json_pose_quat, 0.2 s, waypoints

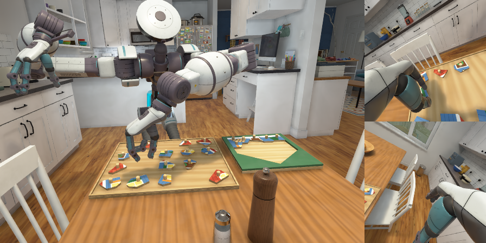R 519 -537 313, 0 0 -100, 82 -57 0, 119, tips 21 -14 152, 30 130 154, 6 130 155. L 765 -211 84, -2 2 -100, -7 100 2, 12, tips 22 -35 153, 23 -80 155, 9 -54 93. Base. Camera 1424 -269 407, -91 28 -31, 30 95 -4
{"right": {"position": [0.519, -0.537, 0.313], "rotation": [0.001, -0.886, -0.464, -0.001], "gripper": 0.119, "thumb": [0.021, -0.014, 0.152], "index": [0.030, 0.130, 0.154], "middle": [0.006, 0.130, 0.155]}, "left": {"position": [0.765, -0.211, 0.084], "rotation": [0.010, 0.037, -0.999, -0.009], "gripper": 0.012, "thumb": [0.022, -0.035, 0.153], "index": [0.023, -0.080, 0.155], "middle": [0.009, -0.054, 0.093]}, "base": [0.000, 0.000, 0.000]}

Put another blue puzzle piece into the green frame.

{"right": {"position": [0.520, -0.537, 0.313], "rotation": [0.000, -0.885, -0.467, 0.000]}, "left": {"position": [0.785, -0.309, 0.072], "rotation": [0.001, 0.173, -0.985, -0.004], "index": [0.023, -0.081, 0.155]}}
